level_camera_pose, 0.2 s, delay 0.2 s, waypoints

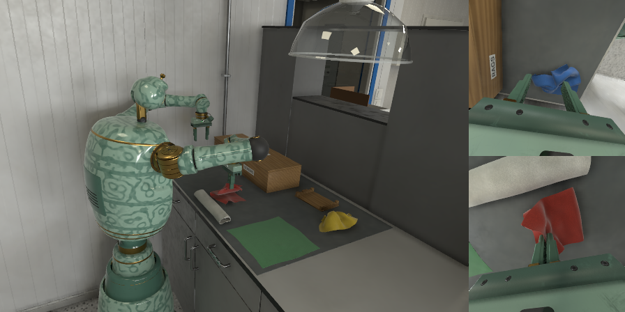R 16 671 1418, 0 100 -2, -48 1 88, 2. L -163 562 1808, 0 100 1, -87 1 -49, 60. Base. Camera 1644, 2 34 94, 100 -5 0
R504668604500600498452501588002 L459640702500600501413501451060 B500500500

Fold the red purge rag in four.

R506673599500600499452501588000
